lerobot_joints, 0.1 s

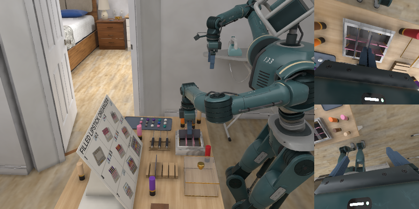R joints -6 124 24 130 -54 80 -134, 307 -281 305, 0 0 -100, 0 -100 0, 110. L joints 84 24 -99 99 -94 80 -102, 417 55 79, -6 0 -100, -3 100 0, 2. Torso joints 423. Base. Camera 462 1108 736, 9 -89 -44, -100 -9 -1
{"right_j1.pos": -6.2, "right_j2.pos": 123.7, "right_j3.pos": 23.7, "right_j4.pos": 129.8, "right_j5.pos": -54.4, "right_j6.pos": 80.0, "right_j7.pos": -134.4, "right_grip.pos": 100, "left_j1.pos": 84.2, "left_j2.pos": 23.8, "left_j3.pos": -99.4, "left_j4.pos": 98.9, "left_j5.pos": -93.8, "left_j6.pos": 80.2, "left_j7.pos": -102.4, "left_grip.pos": 2, "t1.pos": 422.7, "forward.pos": 0.0, "left.pos": 0.0, "turn_left.pos": 0.0}

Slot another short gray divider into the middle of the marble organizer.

{"right_j1.pos": -6.2, "right_j2.pos": 123.7, "right_j3.pos": 23.7, "right_j4.pos": 129.8, "right_j5.pos": -54.4, "right_j6.pos": 80.0, "right_j7.pos": -134.3, "right_grip.pos": 100, "left_j1.pos": 83.7, "left_j2.pos": 23.6, "left_j3.pos": -99.6, "left_j4.pos": 98.3, "left_j5.pos": -94.2, "left_j6.pos": 79.7, "left_j7.pos": -102.7, "left_grip.pos": 0, "t1.pos": 422.7, "forward.pos": -0.1, "left.pos": -0.1, "turn_left.pos": 0.0}
